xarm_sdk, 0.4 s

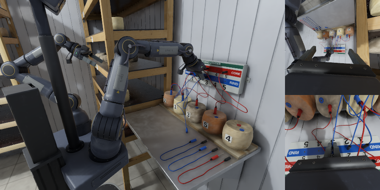R 637 -355 1175, 60 -24 -76, 36 93 0, 6. L 228 104 1292, 52 -63 -57, 77 64 0, 110. Base. Camera -212 -682 1404, 67 65 -36, 68 -73 -5
right.set_servo_cartesian([636.9, -355.3, 1174.8, -179.9, 40.3, 158.7])
right.set_gripper_position(46)
left.set_servo_cartesian([227.8, 104.4, 1292.4, -179.7, 54.9, 130.1])
left.set_gripper_position(850)
base.move(0.0, 0.0, 0.0)

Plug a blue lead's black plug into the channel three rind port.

right.set_servo_cartesian([654.1, -361.7, 1179.4, -180.0, 43.0, 158.6])
right.set_gripper_position(4)
left.set_servo_cartesian([227.0, 104.8, 1292.6, -179.7, 55.0, 130.1])
base.move(-0.7, 0.2, 0.0)
